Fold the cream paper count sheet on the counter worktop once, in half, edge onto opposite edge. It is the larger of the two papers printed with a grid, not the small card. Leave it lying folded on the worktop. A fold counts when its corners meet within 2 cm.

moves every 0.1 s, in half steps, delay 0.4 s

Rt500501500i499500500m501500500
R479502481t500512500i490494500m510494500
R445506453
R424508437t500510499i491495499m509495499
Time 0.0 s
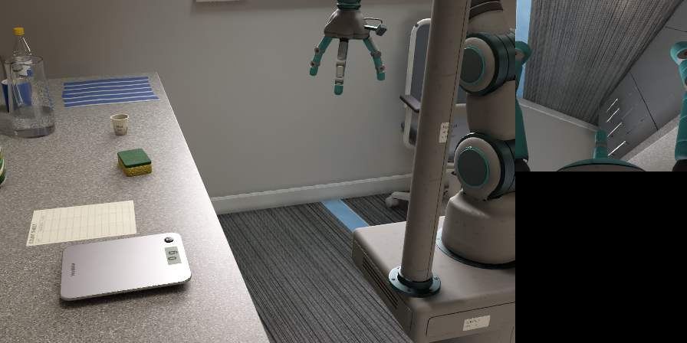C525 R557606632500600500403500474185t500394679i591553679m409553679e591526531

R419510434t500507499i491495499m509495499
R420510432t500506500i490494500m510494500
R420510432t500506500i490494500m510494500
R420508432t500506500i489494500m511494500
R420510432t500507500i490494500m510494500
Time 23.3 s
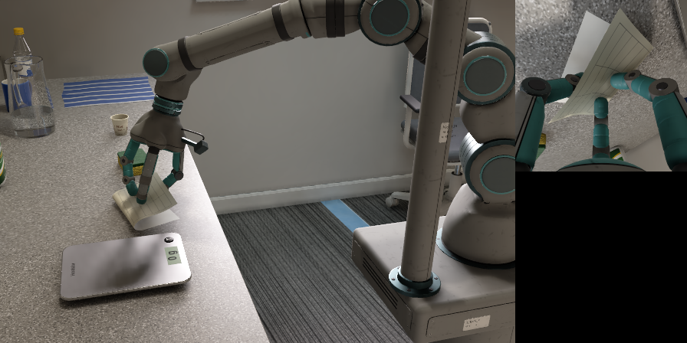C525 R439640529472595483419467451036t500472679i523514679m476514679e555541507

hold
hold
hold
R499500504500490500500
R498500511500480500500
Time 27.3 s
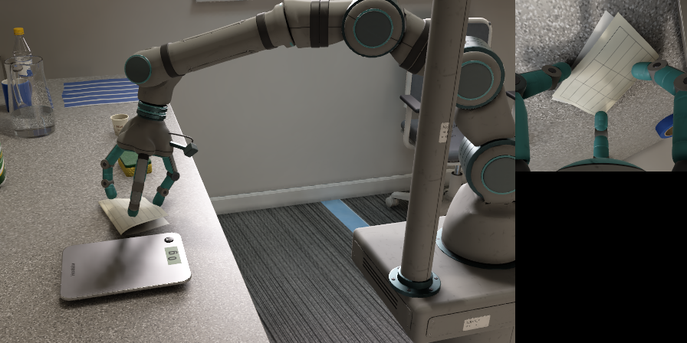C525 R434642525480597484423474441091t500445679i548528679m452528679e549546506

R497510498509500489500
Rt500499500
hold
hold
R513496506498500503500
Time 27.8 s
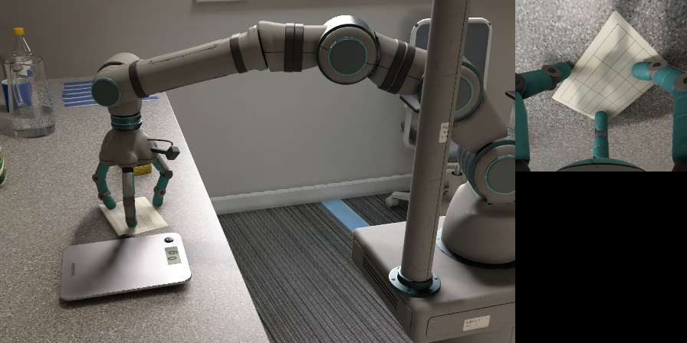C525 R433646525500600500421500439091t500445679i548528679m452528679e537557501

R524486514494500506500m499500500
R525470517496500507500
R522460517497500505500
R520448513498500503500
R520440513496500502500
R518428512
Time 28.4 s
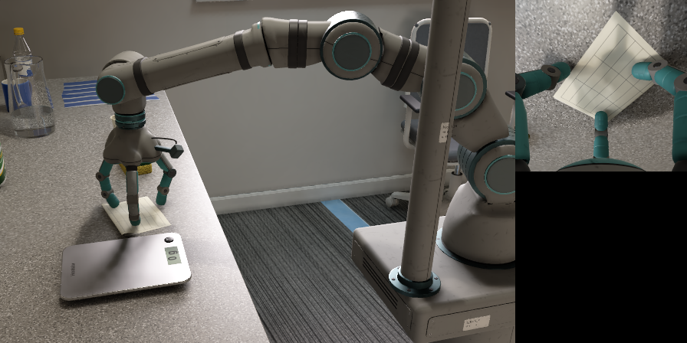C525 R436645526498600498421497439092t500444679i548528679m452528679e540554502

R517424511500500500500
R516420508
R513424509
R508454506
R503486502
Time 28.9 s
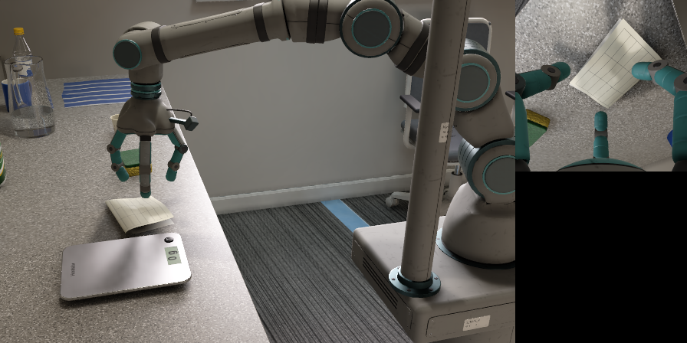C525 R441630530494600495421492439092t500444679i548528679m451528679e548545504

hold
hold
R484530487497506505500
R470560473494512508500
R467576466493514510500
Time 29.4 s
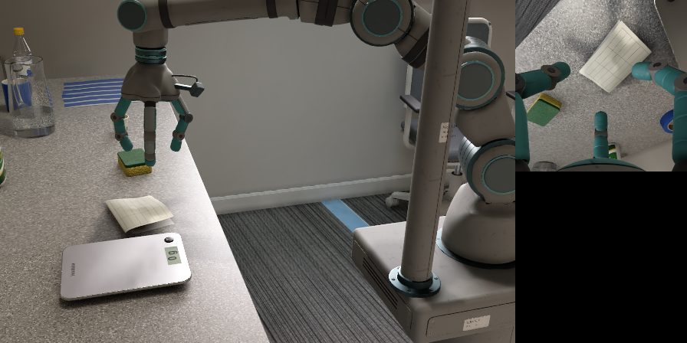C525 R444615532494600496421493439092t500444679i548528679m451528679e551541504

R466570468492514512500
R471568471493514510500
R477560477496512509500
R486548486497506508500
R494536494498502503500
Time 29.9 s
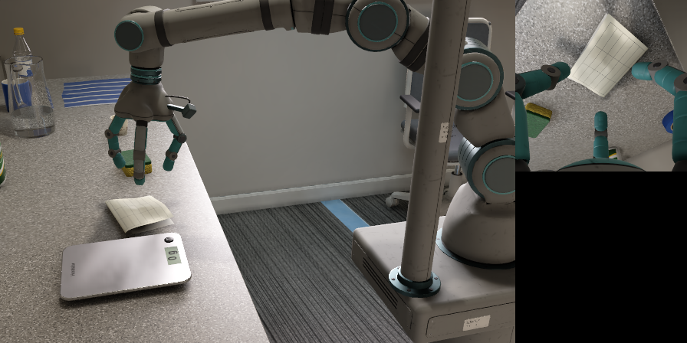C525 R440624528490599493418488444092t500444679i548528679m451528679e549543503

R497524498501500498500
R498520499504500493500
R497516498507500486500
R497516498511500481500
R495514497512500479500
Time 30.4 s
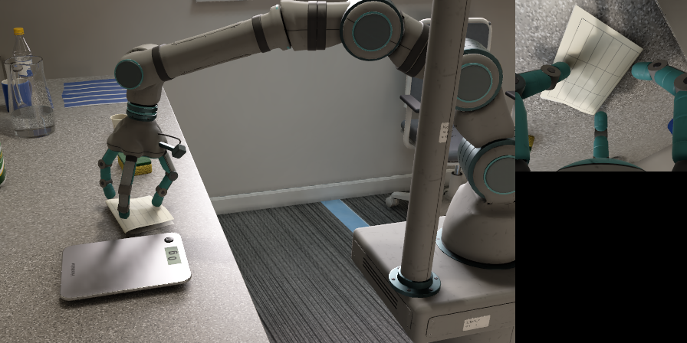C525 R433640522482598490414480453092t500444679i548528679m451528679e547547502

R497514498511500481500
R498510499
R500506500502500497500
hold
hold
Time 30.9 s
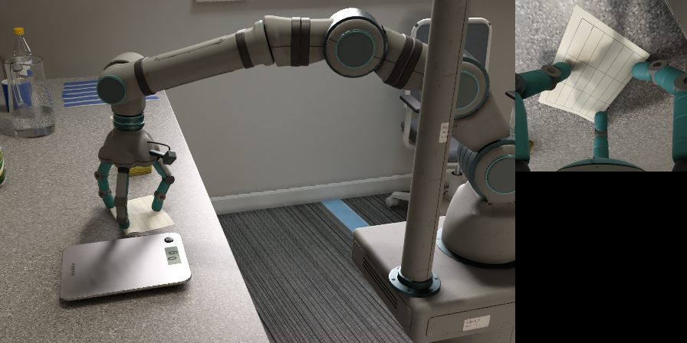C525 R433645521494600497413493452092t500445679i548528679m451528679e539555500

R509488504498500503500m500501500
R516466508496500507500
R518444512494500508500
R524434514497500505500
R528422516498500503500
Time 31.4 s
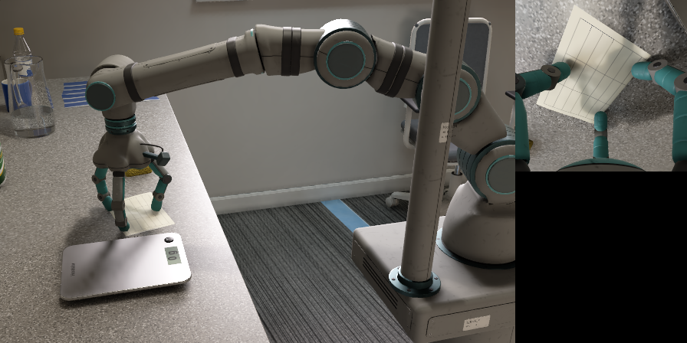C525 R432646521500600501412501452092t500444679i548528678m452527679e536558500

R529416517499500502500
R531412518
R530418516500500500500
R519450511
hold
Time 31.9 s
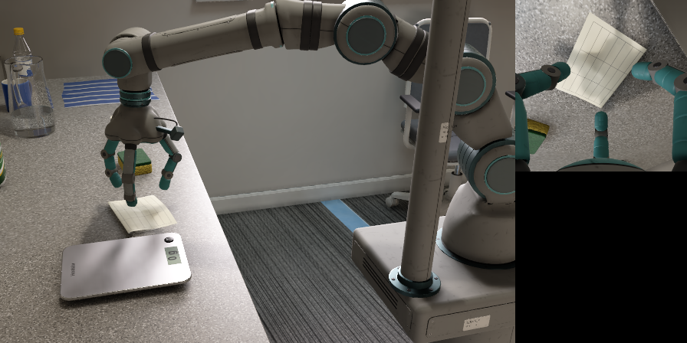C525 R437634524495600497412494452092t500444679i548528679m452528679e545547501

R500500500
hold
hold
hold
R500500500
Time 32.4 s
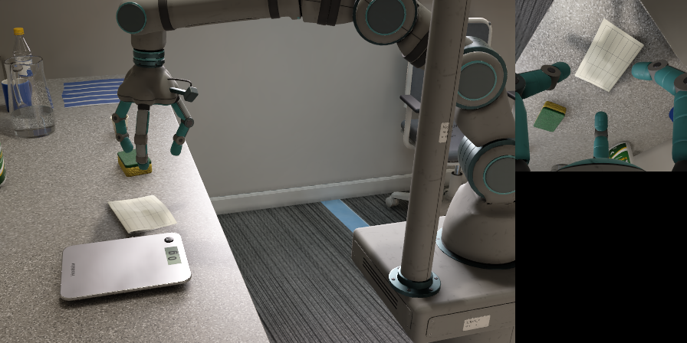C525 R444615528494600497413493452092t500444679i548528679m452528679e552540502

hold
hold
hold
hold
hold
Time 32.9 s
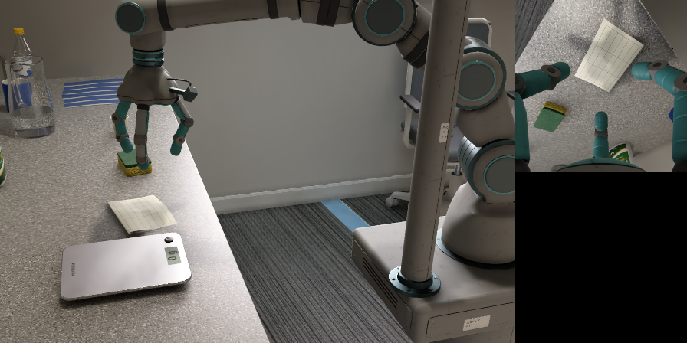C525 R444615528494600497413493452092t500444679i548528679m452528679e551540502

hold
hold
hold
hold
hold
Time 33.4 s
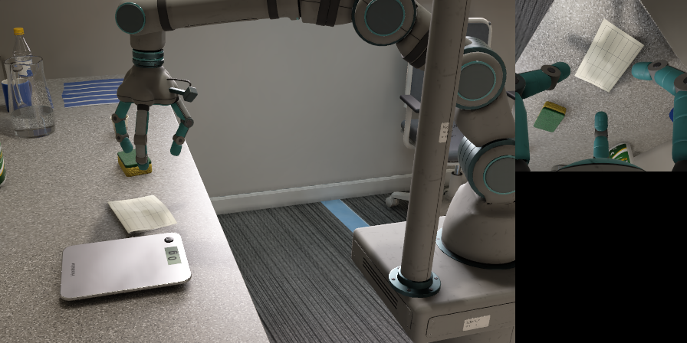C525 R444615528494600497413493452092t500444679i548528679m452528679e551540502

done
